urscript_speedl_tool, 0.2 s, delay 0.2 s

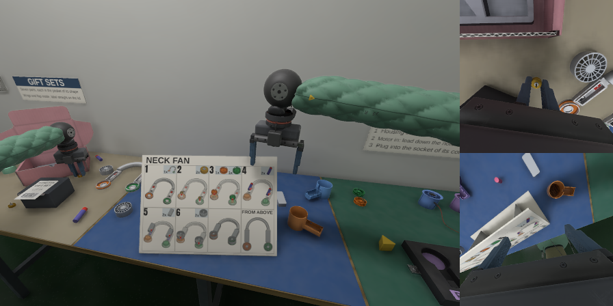R 125 284 475, 0 100 0, 92 0 -38, 110. L -710 509 767, 0 100 0, 96 0 29, 20. Base. Camera 550, 0 46 89, 100 0 0

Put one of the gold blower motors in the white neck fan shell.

speedl(in_tool([0.000, 0.000, 0.000, 0.00, 0.00, 0.00]), a=5) # right
rq_move(0) # right
speedl(in_tool([-0.094, 0.139, -0.058, 0.01, -0.01, 0.63]), a=5) # left
rq_move(255) # left
set_base([0.000, 0.000, 0.00])
